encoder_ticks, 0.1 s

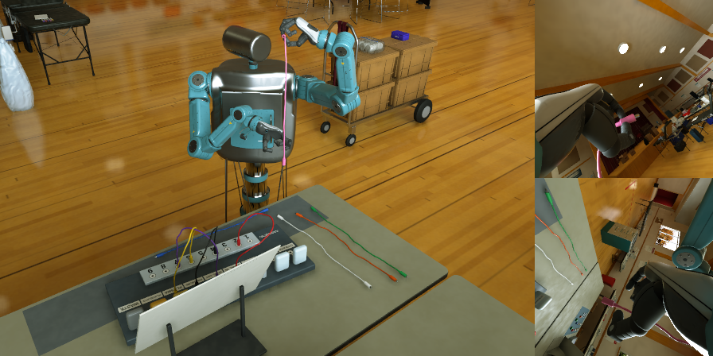R joints 46 -2 -49 117 27 -71 -59, 436 142 374, 85 31 -43, -34 94 0, 29, tips 16 17 107, 16 77 108, 6 44 74. L joints 99 31 -24 74 141 -73 -23, 373 137 798, -16 -88 -44, 8 43 -90, 2, tips 17 -34 107, 19 -56 107, 7 -45 63. Torso joints 390. Base. Camera 2016 228 1244, -84 -7 -53, -8 100 0
2569,2025,1487,3383,2352,1243,1372,29,16,17,107,16,77,108,6,44,74,3177,2403,1780,2891,3650,1218,1781,2,17,-34,107,19,-56,107,7,-45,63,390,0,0,2048

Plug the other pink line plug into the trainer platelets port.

2579,2036,1475,3367,2358,1267,1380,29,16,17,107,16,77,108,6,44,74,3176,2403,1780,2892,3650,1218,1780,0,18,-41,103,20,-50,105,7,-45,63,390,0,0,2048
